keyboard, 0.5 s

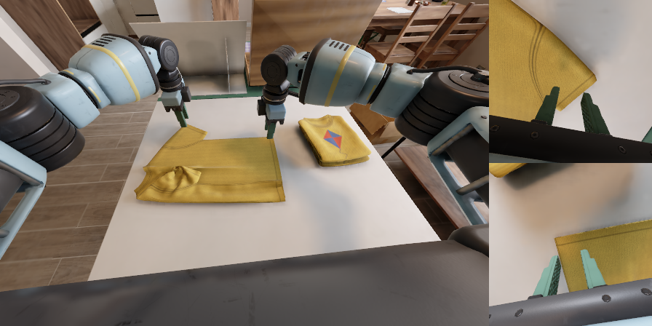R 84 389 415, 0 100 -1, 9 -1 -100, 33. L -214 381 464, 0 100 0, -8 0 100, 35. Base. Head -6 54. Camera 1245, 0 81 58, 100 0 0

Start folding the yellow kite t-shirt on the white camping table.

R> f11 w2 L> d3 f13 w2 e9 x3
